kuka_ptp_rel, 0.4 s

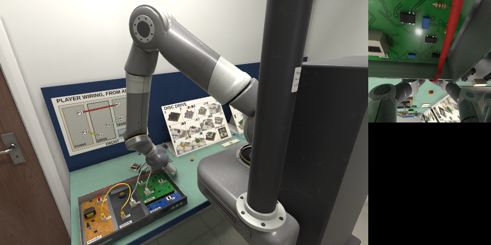R joints -45 44 -9 119 -55 45 58, 462 120 845, 16 -54 -82, 98 17 8, 8, tips 0 -19 175, 30 116 164, 0 12 177, -30 116 164. Torso joints 802. Base. Camera -227 402 1380, 82 -44 -37, -49 -87 -5

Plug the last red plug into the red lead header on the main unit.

PTP_REL {A1 0.00, A2 -4.41, A3 0.43, A4 0.91, A5 0.77, A6 3.55, A7 -3.82}
GRIP(0.0)
SET_thumb({thumb_x 0.0, thumb_y -7.6, thumb_z 4.3})
SET_index({index_x 0.0, index_y -9.6, index_z 6.1})
SET_middle({middle_x 0.0, middle_y 11.4, middle_z 8.2})
SET_ring({ring_x 0.0, ring_y -9.7, ring_z 6.1})
